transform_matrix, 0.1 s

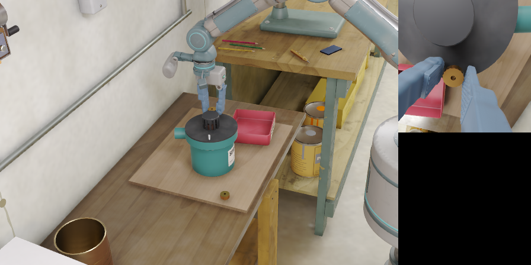R 666 92 172, -1 0 -100, 99 12 -1, 30. Base. Camera -58 1294 1017, 45 -70 -55, -86 -50 -6
matrix: -0.116 0.993 -0.008 0.666 0.993 0.116 -0.001 0.092 0.000 -0.008 -1.000 0.172; gripper: 0.030
base: 0.000 0.000 0.000

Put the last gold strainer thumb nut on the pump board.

matrix: 0.298 0.955 -0.009 0.665 0.955 -0.298 0.002 0.085 -0.001 -0.009 -1.000 0.172
